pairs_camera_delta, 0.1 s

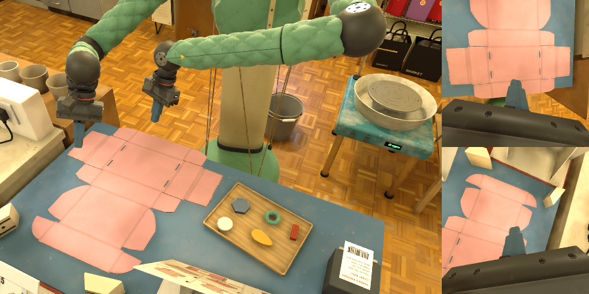R -395 -12 920, -20 92 34, -95 -10 -31, 0. L -210 -93 1057, -30 80 52, -78 -52 34, 0. Camera 888, 5 -71 -71

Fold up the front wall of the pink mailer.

R: position x=+25 y=+9 z=-6 rotation rx=+1.0 ry=+0.8 rz=-2.2 | L: position x=+0 y=+0 z=+0
